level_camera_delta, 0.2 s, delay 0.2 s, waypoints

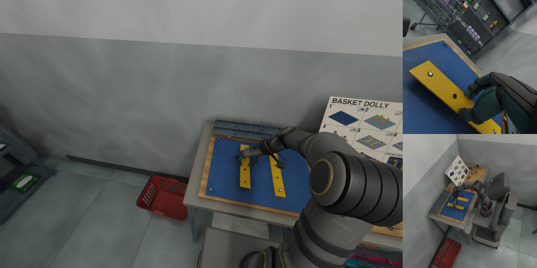R 193 562 379, -2 100 2, -96 -3 26, 26, tips 11 21 104, 19 58 105, 6 61 106. Base. Head 11 45. Camera 1495, 0 71 71, 100 0 0

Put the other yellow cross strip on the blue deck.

R500508500500499500485t505528489i499488496m499486495 B500500500
